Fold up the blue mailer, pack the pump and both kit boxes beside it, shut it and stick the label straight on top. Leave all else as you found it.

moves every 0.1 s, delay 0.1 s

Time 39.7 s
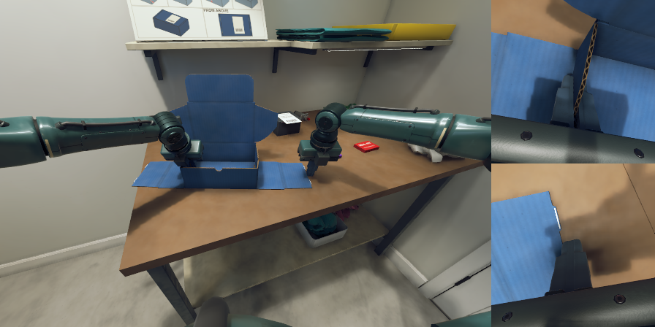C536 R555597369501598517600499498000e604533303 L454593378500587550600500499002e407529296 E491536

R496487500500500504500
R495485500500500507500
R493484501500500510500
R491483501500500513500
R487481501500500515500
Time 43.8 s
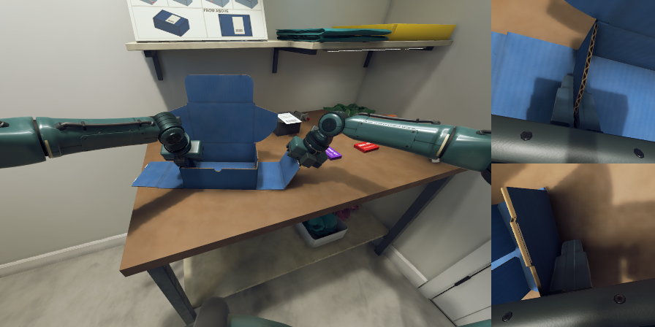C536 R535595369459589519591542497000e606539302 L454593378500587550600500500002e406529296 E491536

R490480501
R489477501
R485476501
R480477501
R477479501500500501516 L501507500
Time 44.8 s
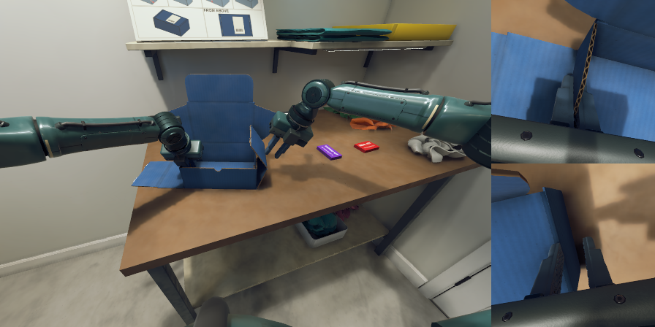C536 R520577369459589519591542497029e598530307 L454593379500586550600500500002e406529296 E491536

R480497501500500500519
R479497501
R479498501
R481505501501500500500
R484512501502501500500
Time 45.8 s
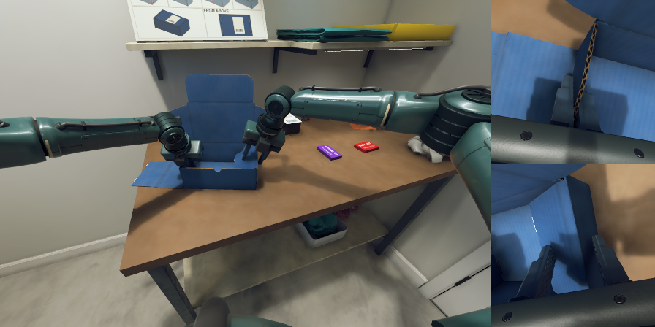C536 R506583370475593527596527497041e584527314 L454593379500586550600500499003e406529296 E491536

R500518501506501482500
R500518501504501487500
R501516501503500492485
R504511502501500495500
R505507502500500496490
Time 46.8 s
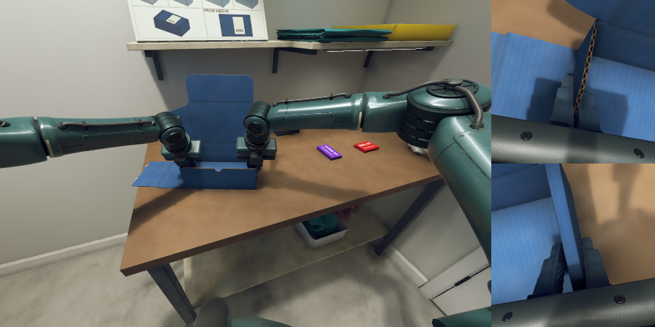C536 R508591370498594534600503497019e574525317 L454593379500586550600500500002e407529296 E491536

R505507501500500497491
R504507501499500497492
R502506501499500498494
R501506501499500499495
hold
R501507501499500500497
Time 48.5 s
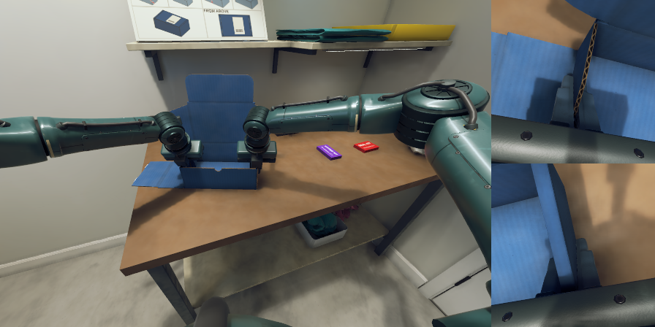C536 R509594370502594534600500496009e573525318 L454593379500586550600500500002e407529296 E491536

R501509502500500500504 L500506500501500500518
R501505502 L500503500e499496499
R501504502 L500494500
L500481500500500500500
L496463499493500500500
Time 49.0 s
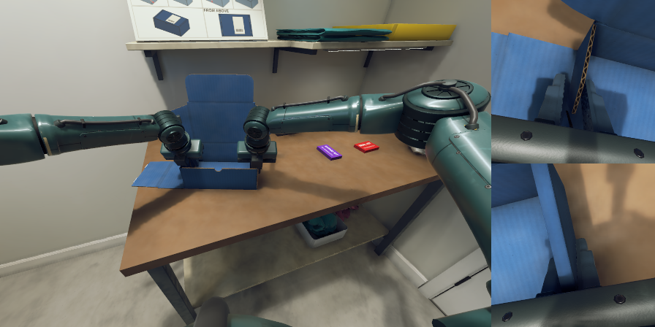C536 R509594370501594534600500497009e573525317 L454591378500587550600500500020e407528295 E491536

L490453494484499501500
L474464486479500500500
R502504501 L456484481479500500495e493495494
R507504502501499500500 L446507484485500500500e483503491
R515504502 L449524490492500500495
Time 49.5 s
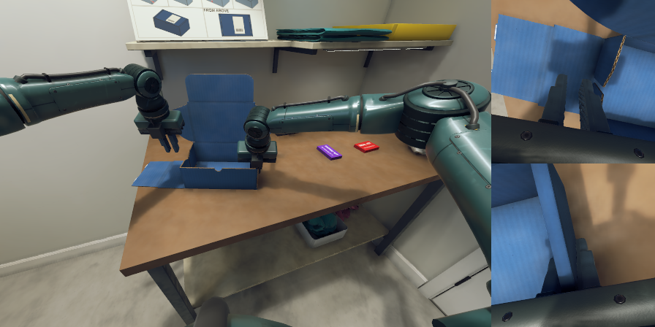C536 R510594370501594534600500497009e573525317 L440574372500598522600500500015e407521294 E491536

R524504502501498500500 L452537495
R529504502 L458539499499500500497
R526504502501498499500 L475525500
R520504502 L492509501500500500497
R512504501501499500500 L500500501
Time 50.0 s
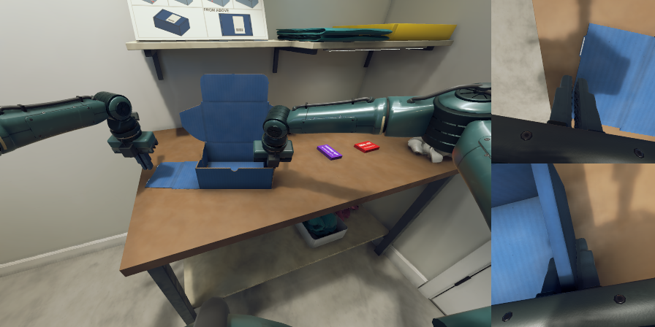C536 R520594370500594534600500499009e583526314 L420590370501599517600499500005e397530290 E491536

hold
hold
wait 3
L501501501
hold
hold
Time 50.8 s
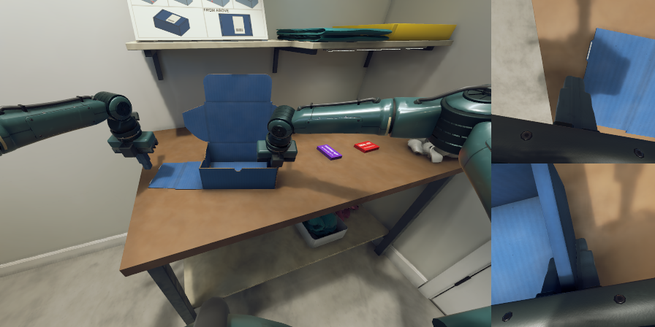C536 R523594371500594534600500500009e585526313 L420590370501599517600500500000e397530290 E491536

hold
L499511501
L498521502
L498521502
L501514501e501503501
L507507500
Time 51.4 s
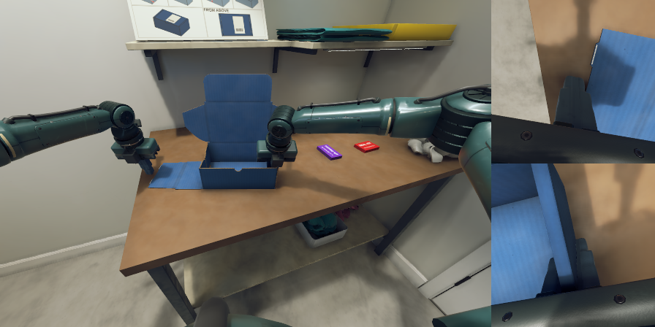C536 R523594371500594534600500500009e585526313 L419596371500599517600500500000e397533290 E491536

L511502500
L511498500
L507493500
L504487501500500497500
L505485501500500493500
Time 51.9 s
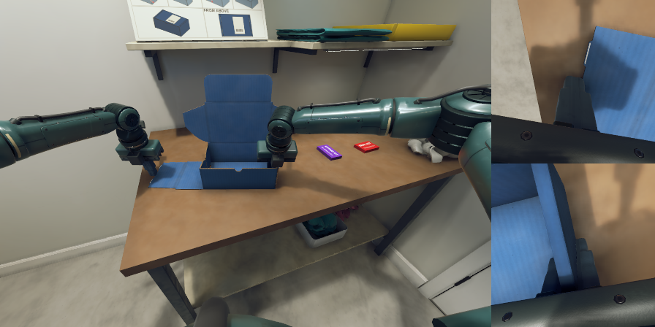C536 R523594371500594533600500500009e585526313 L422596371500599517600500500000e398532291 E491536

L506484500500500490500
R500504501501499500500 L509483500500501487500
L513481501500501485500
L517481501500500485500
L522483500500500486500
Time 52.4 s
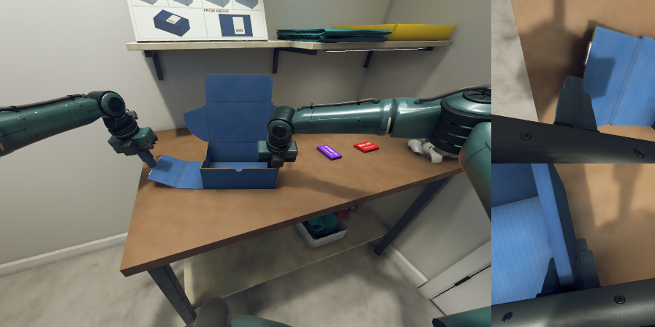C536 R523594371500594533600500500009e585526313 L425587371518597517598482499000e396532289 E491536

L526485500500500486500e499501499
L531488500500500487500e502499502
L533491501500500489500
L533497501
L531500501
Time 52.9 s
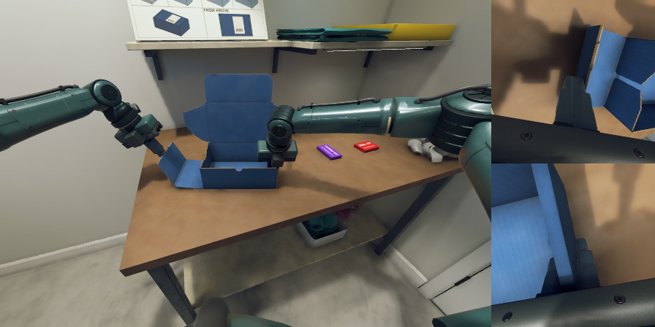C536 R523594371500594533600500500009e585526313 L438579371540590517591460500000e396532289 E491536

L514493500
L492486500
L471491501500500499500
L458502501
L454514500e488507492
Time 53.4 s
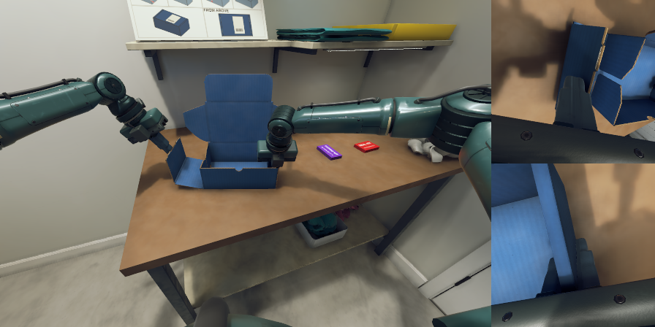C536 R523594371500594533600500500009e585526313 L440575371542589517591458500000e396531290 E491536

L460520500e491507494
L476515501
hold
hold
L500500500
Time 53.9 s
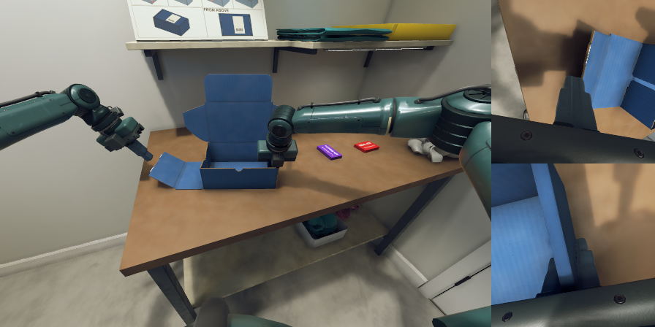C536 R523594371500594533600500500009e585526313 L424581371542589517590457500000e393535287 E491536

L501504500
L504521500
L509537501
L522534501
L535522501
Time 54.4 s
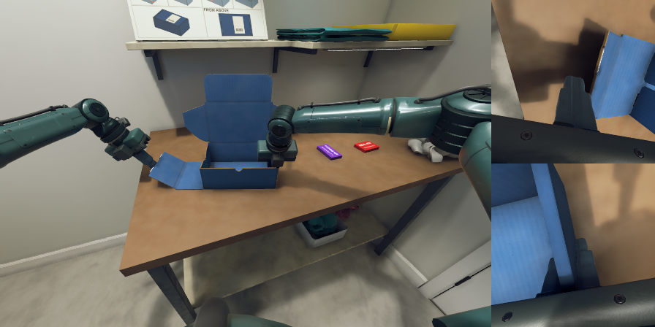C536 R523594371500594533600500500009e585526313 L426589371542589517591457500000e392538287 E491536

L533511501
L525505500e506497504
L517501500
L512500500
L509499501
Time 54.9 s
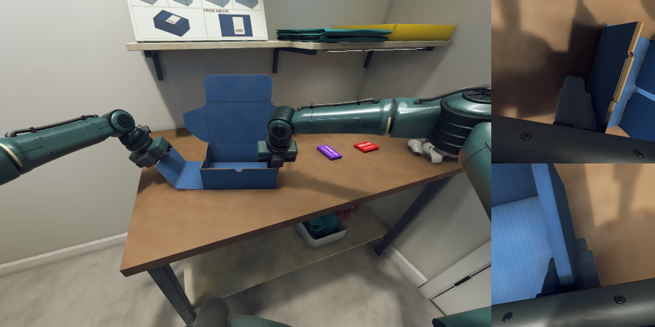C536 R523595371500594533600500500009e585526313 L441596371542589517591458500000e396540290 E491536

L507496501
L509488501
L510482500
L512477500
L516476500
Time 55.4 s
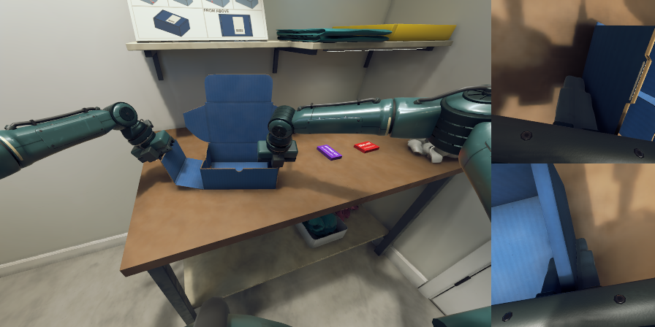C536 R523594371500594533600500500009e585526313 L443591371541589517591458500000e397538291 E491536

L521477500
L523480500500500499516
L522485500
L519490500500500500534e509490505
L519494500
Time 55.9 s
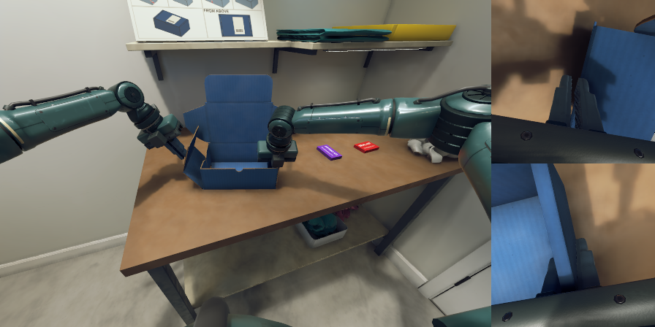C536 R523594371500594533600500500009e585526313 L453578371542589518591458500011e400533292 E491536

L518496500499501500534
L519497501
L519498501500500500518
L520497501
L521498500
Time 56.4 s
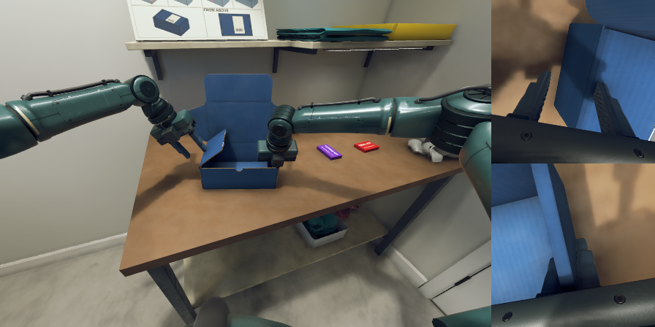C536 R523594371500594533600500500009e585526313 L463576371541589517591458500051e405530295 E491536

L520504500501500500500
L517511500502499500500
L511517501503499505500
L505520500503499510493
L501520500505498514500e510491504
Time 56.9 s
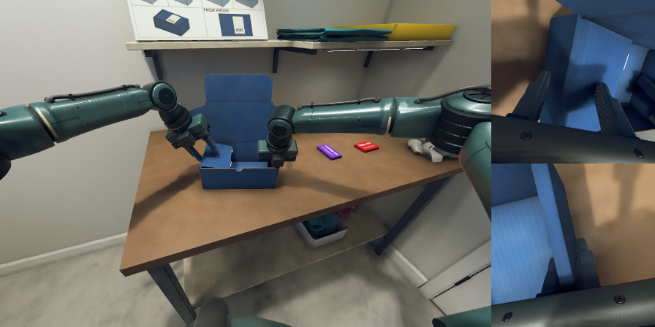C536 R523594371500594533600500500009e585526313 L471580371537590521593462500052e409530297 E491536

L498519500506498517489e512486503
L498518500506499519500e517486504
L500518501506499518500
L501517501505499513500
L499515501503499507486
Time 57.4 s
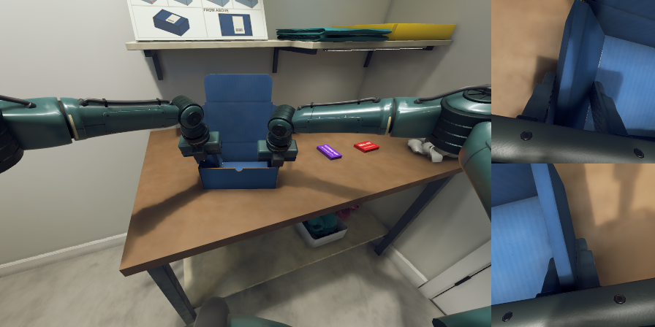C536 R523594371500594533600500500009e585526313 L472588371510594531599490500040e417524299 E491536

L496512501501500505500
L495508501499501504490
L494507501499500502490
L492507501499500502490
L492507501499500502490
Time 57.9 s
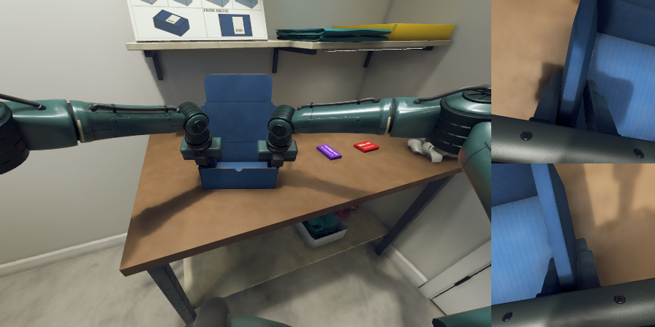C536 R523594371500594533600500500009e585526313 L470591371502594535600498500025e418524300 E491536

L492507501499500503490
L493507501499500503490
L494508501499500503490
L495508501499500503491
L497507501499500503493
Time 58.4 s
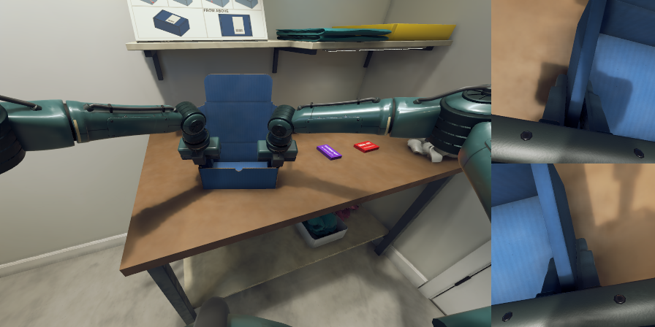C536 R523594371500594533600500500009e585526314 L469591371502594534600498500015e417524299 E491536

L498507501499501502495
L499507501499501501495
L499507501499500500495
hold
hold
L499511501499500500509
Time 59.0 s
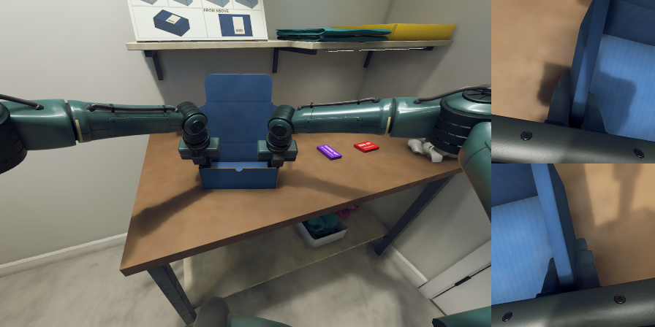C536 R523594371500594533600500500009e585526314 L468591371500594534600500500009e418524300 E491536

L499516501
L500517501
L500516500
L499516500500501500500
L499516500
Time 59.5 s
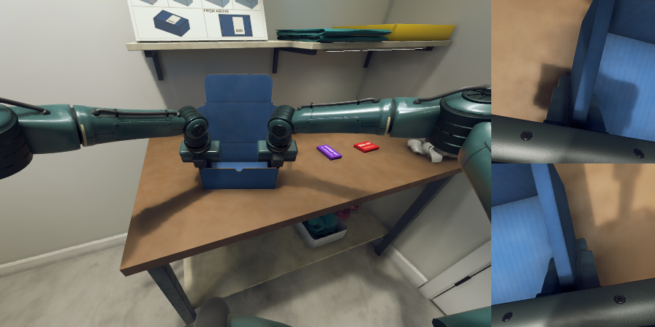C536 R523594371500594533600500500009e585526314 L468594372500594534600500501010e418526300 E491536

hold
hold
hold
R499502501501500500507 L500508500500500500507
R499500500500500500500 L500501500e500496499
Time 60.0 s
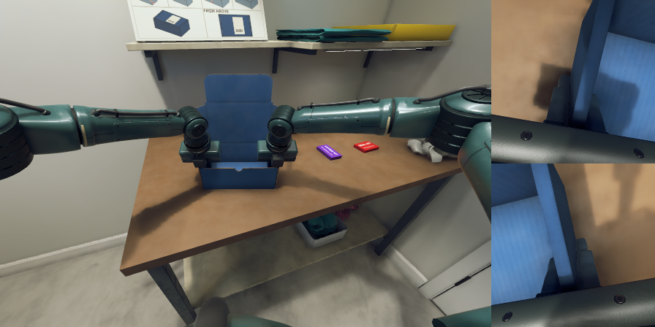C536 R523594371500594533600500500009e585526314 L468594372500594533600500501010e418526300 E491536

R498500500500498500500 L499500498501499500500
R496500500500497500500 L497499494501497500500
R492500499500494500500 L494500488500495500500
R490500498500492500500e496497501 L492500483500493499500
R487500498500490500500 L490500479501490500500
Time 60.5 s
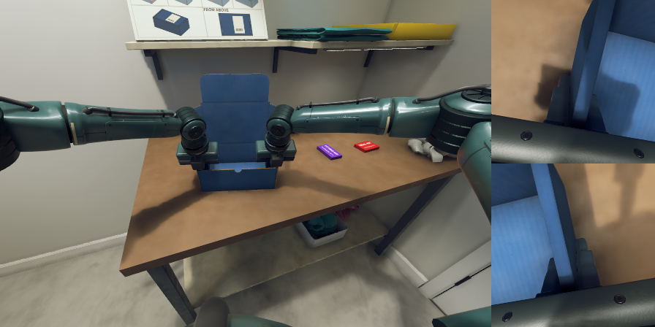C536 R521594370498595533600500507009e585526313 L466594367497595533600500507010e417523299 E491536

R485500497500489500500 L489500476501489500500
R484501497500489500500 L488500475500489500500
R483501497500489500500 L489500475500489500500e489489491
R485501497500490500500 L490500478500490500500e491490492
R487501498500492500500 L493500482500492500500e493493494
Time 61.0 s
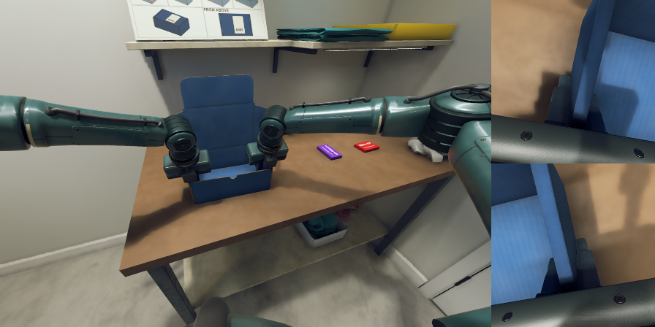C536 R513594369491594532596500528009e582526314 L460594354491594532596500528009e409518294 E491536

R490501499500494500500 L495500487500494500500
R494501499500496500500 L497500491500496500500
hold
hold
hold
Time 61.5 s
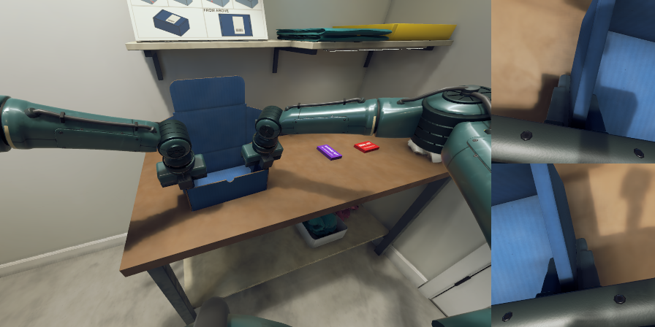C536 R509594368489595531593500536009e580527315 L458594349488594531593500536009e407516292 E491536

B500499501
B500497502
B500493504
B500489507
B500486510
B499483512
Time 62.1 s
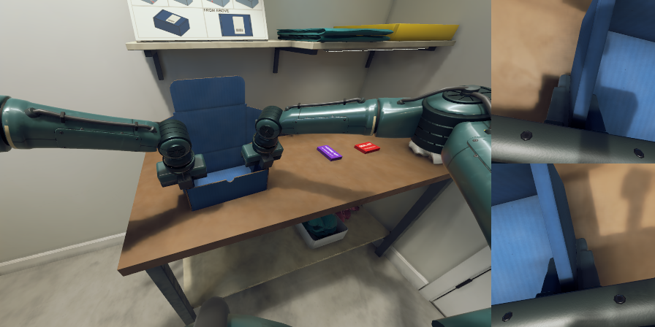C536 R509594368489595531593500536009e580527315 L458594349488594531593500536009e407516292 E491536

B499480514
L500500500 B500477516
B500474518
B500471520
B500469522
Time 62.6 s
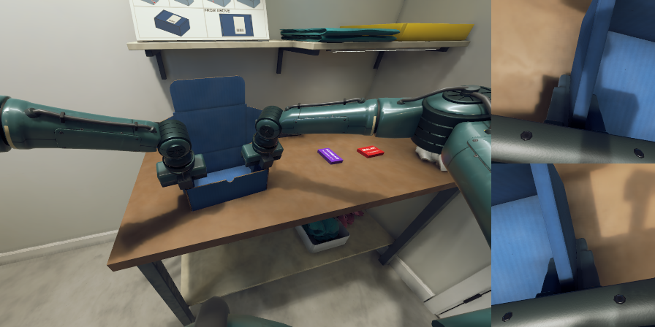C536 R509594368489595531593500536009e581527316 L458594349488594531593500536009e408516291 E491536

B500467523
B500466524
B500464525
B500463526
B500462527
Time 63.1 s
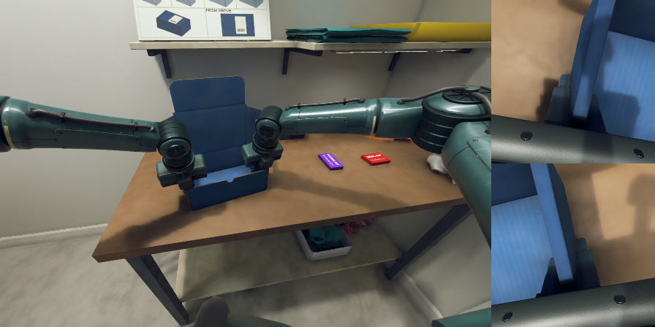C536 R509594368489595530593500536009e580527315 L458594349488594531593500536009e407516292 E491536

B500462527
B500461527
B500462527
B500462527
B499463526
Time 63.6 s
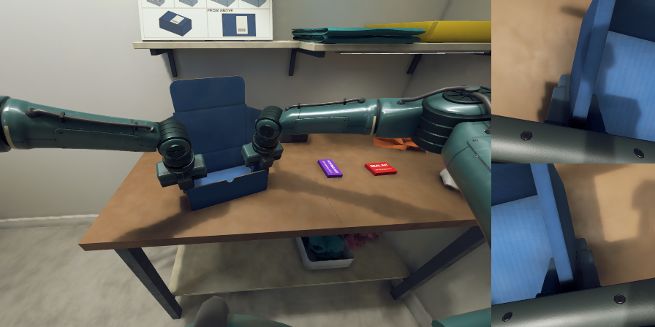C536 R509594368488595530593500536009e580527315 L458594349488594531593500536009e406516292 E491536

B499464525
B500466524
B500468523
B500470521
B500472519
